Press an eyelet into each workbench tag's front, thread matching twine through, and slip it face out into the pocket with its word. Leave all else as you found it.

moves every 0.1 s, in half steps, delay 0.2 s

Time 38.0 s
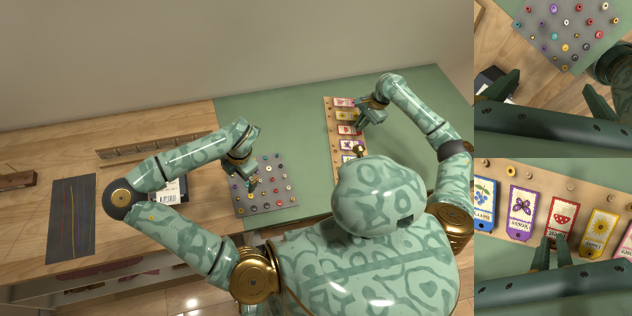C560 R627727422484599493458500591013e673683365 L506694348500600500568500426110e445643308

hold
hold
R499508498
R497516499
R497518499
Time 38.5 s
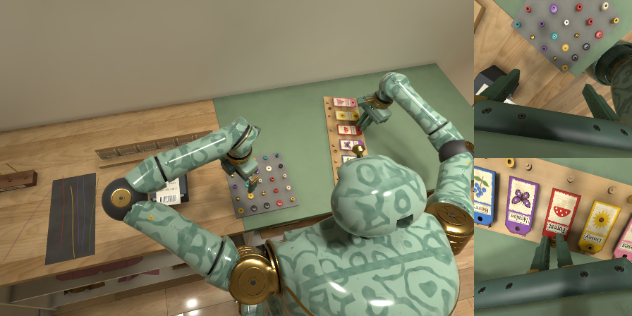C560 R628726422485599493458500591013e673683365 L506694348500600500568500426110e445643308

R499514498
R499510498
R502506499
R502504499
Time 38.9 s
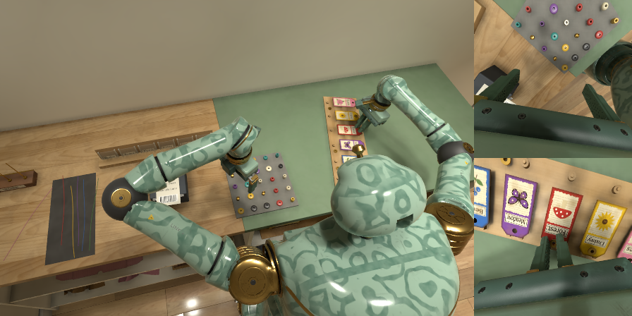C560 R628730422485599493458500591013e673684364 L506694348500600500568500426110e445643308

hold
R499500498
R499500498500500500510
R499500498500500500508
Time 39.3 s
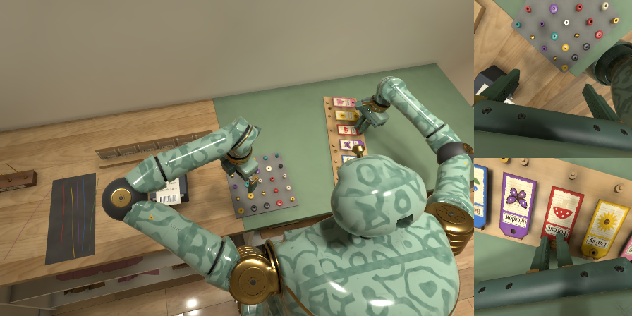C560 R628731422485599493458500591013e673685364 L506694348500600500568500426110e445643308

hold
hold
R500498500
R500494500
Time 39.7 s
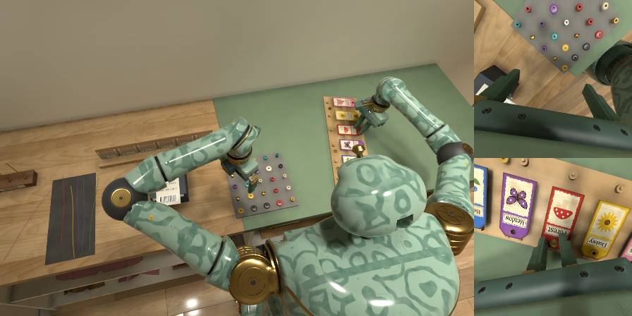C560 R628731422485599493458500591021e673685364 L506694348500600500568500426110e445643308

R499490498
R499490496
R497494497
hold
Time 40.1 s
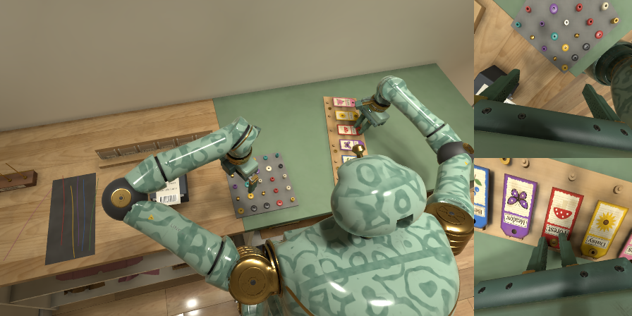C560 R627730422485599493458500591021e673684364 L506694348500600500568500426110e445643308

hold
R500498500500500500479
hold
hold
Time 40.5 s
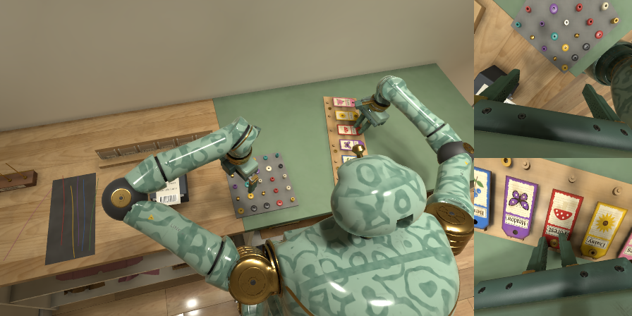C560 R627730422485599493458500591015e673684364 L506694348500600500568500426110e445643308

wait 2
R499502498
R499506498
R499512498
R502516499
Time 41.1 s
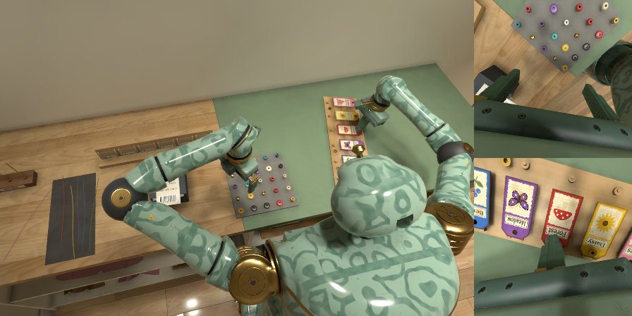C560 R627730422485599493458500591000e673685364 L506694348500600500568500426110e445643308

R502518499
R502524499
R502526499
R502528499
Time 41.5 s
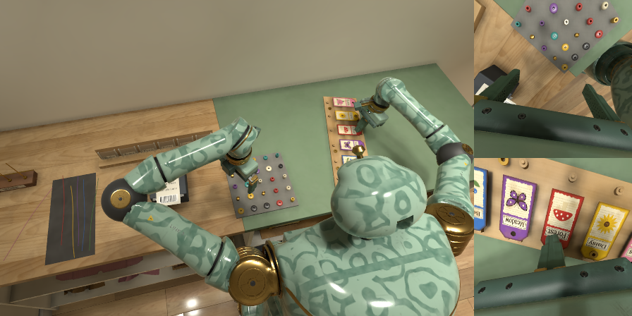C560 R627731422484599493458499591000e673685364 L506694347500600500568500426110e445643308

R502530499
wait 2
R502512499
R502494499
R502478499
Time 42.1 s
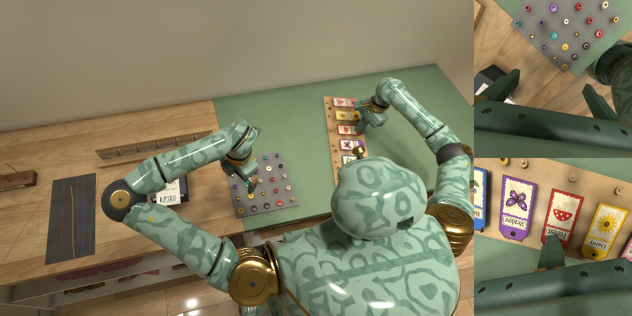C560 R627731422485599493458500591000e672685364 L506694347500600500568500426110e445643308

R498468494500500500510
R481474480500500500507
R464490465500500500510
R442500446500498500500
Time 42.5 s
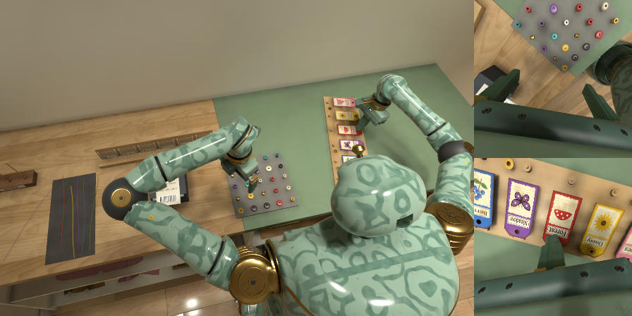C560 R625727420485599493458500591004e673683365 L506694348500600500568500426110e445643308

R427504430500498500505
R419502422
R423502425500498500503
R437500439
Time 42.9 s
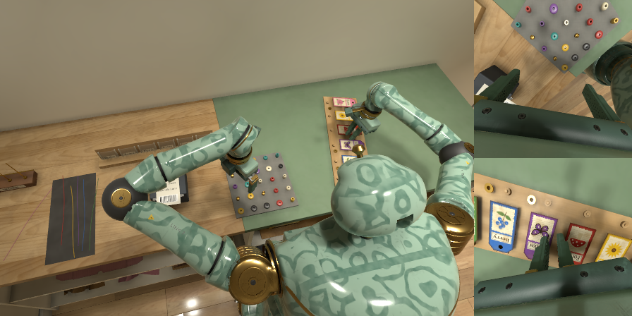C560 R611727407485599493457500590015e673684364 L506694348500600500568500426110e445643308

R455500458
R476500477
hold
hold
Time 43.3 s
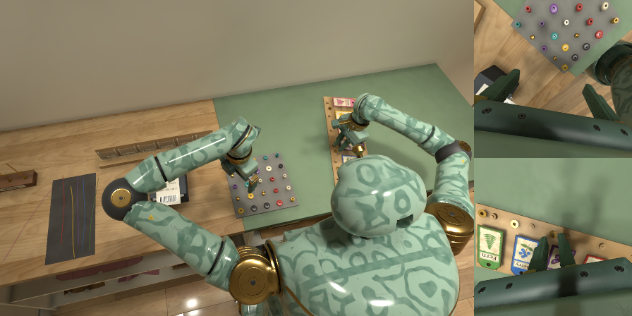C560 R601728398485599493457500590018e671684366 L506694348500600500568500426110e445643308

hold
hold
hold
R502500499
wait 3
R498508501
R496518500
